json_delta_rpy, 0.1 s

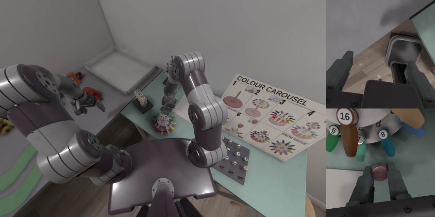R 412 -107 28, 0 0 -100, 47 88 0, 27. L 379 352 183, 1 0 -100, 0 -100 0, 94. Base. Camera 9 -8 748, 50 -7 -86, -14 -99 0

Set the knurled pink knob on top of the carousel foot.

{"right": {"position": {"x": -1.4, "y": -0.7, "z": 16.3}, "rotation": {"roll": 0.0, "pitch": -0.2, "yaw": 2.0}, "grip": 0.24}}
